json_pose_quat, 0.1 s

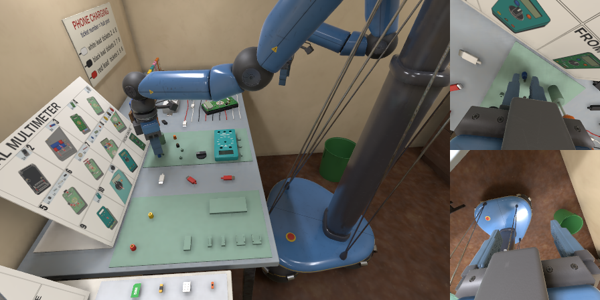R 265 -250 99, 0 0 -100, 0 -100 0, 94. L 593 309 39, 0 0 -100, 72 -70 0, 22. Base. Camera 153 751 509, 30 -70 -65, -93 -36 -4
{"right": {"position": [0.265, -0.250, 0.099], "rotation": [0.002, 1.000, -0.001, 0.000], "gripper": 0.094}, "left": {"position": [0.593, 0.309, 0.039], "rotation": [0.001, 0.921, 0.390, 0.000], "gripper": 0.022}, "base": [0.000, 0.000, 0.000]}

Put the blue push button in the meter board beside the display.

{"left": {"position": [0.593, 0.309, 0.033], "rotation": [0.001, 0.920, 0.391, 0.000]}}
